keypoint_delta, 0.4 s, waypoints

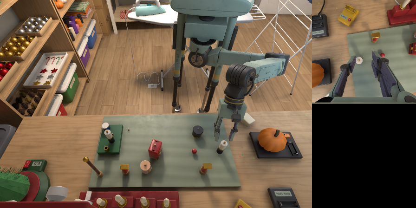R 239 627 330, -8 91 -40, -98 -1 17, 43. Camera 1651, -3 78 62, 100 4 0

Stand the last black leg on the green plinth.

R515517499504499501504501498
